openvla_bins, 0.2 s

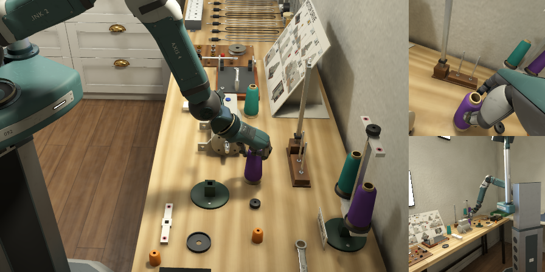R 133 51 1198, 10 56 82, 95 18 -24, 19, tips 15 23 124, 16 70 125, 6 44 72. Base. Camera 848, 0 -80 -60

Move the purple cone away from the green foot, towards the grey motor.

128 126 127 128 128 128 11 128 127 128 128 128 128 128 128 126 128 128 128
